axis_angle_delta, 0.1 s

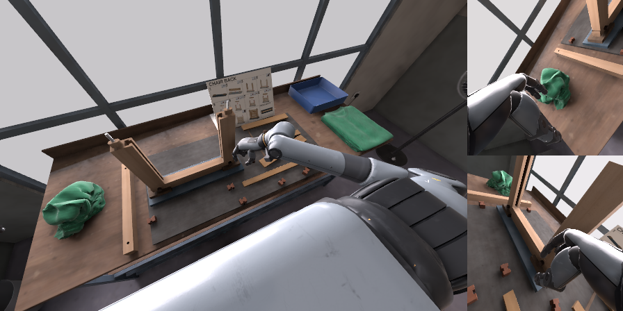R 441 -215 173, -4 18 -98, 80 59 7, 19, tips 17 22 123, 26 71 124, 6 43 75, -13 40 66. L 410 557 283, -14 18 -97, -94 28 19, 80, tips 17 1 123, 28 -94 125, 6 -95 125, -17 -95 121. Base. Head -24 55. Camera 116 -29 742, 52 -23 -82, -41 -91 0

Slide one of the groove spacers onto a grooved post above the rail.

right position: 1.1 -2.6 -1.1; rotation: 0.20 0.15 -0.97 16.0; gripper: 1.9; thumb: 0.0 -0.1 0.0; index: 0.0 0.1 0.0; middle: 0.0 0.0 0.0; ring: 0.0 0.0 0.0
left position: 0.0 0.0 0.0; gripper: 8.0; thumb: 0.0 0.0 0.0; index: 0.0 0.0 0.0; middle: 0.0 0.0 0.0; ring: 0.0 0.0 0.0
base: 0.0 0.0 0.0
